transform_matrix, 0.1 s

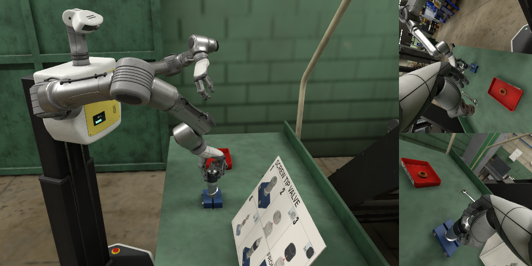R 567 15 118, 0 0 -100, 68 74 0, 35, tips 14 24 134, 27 76 135, 8 75 135, -11 46 60. L 446 349 336, 44 12 -89, -3 99 12, 53, tips 13 -16 134, 26 -85 136, 7 -85 135, -11 -44 71. Base. Camera 915 -1043 784, -32 86 -40, 94 34 -2
right matrix: -0.735 0.678 0.001 0.567 0.678 0.735 -0.002 0.015 -0.003 -0.001 -1.000 0.118; gripper: 0.035; thumb: 0.014 0.024 0.134; index: 0.027 0.076 0.135; middle: 0.008 0.075 0.135; ring: -0.011 0.046 0.060
left matrix: -0.899 -0.030 0.437 0.446 0.027 0.992 0.124 0.349 -0.437 0.123 -0.891 0.336; gripper: 0.053; thumb: 0.013 -0.016 0.134; index: 0.026 -0.085 0.136; middle: 0.007 -0.085 0.135; ring: -0.011 -0.044 0.071
base: 0.000 0.000 0.000

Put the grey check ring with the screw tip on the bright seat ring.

right matrix: -0.735 0.678 0.000 0.566 0.678 0.735 -0.003 0.015 -0.002 -0.002 -1.000 0.117; thumb: 0.014 0.023 0.134; index: 0.027 0.077 0.135; middle: 0.008 0.076 0.135; ring: -0.011 0.045 0.060
left thumb: 0.013 -0.015 0.134
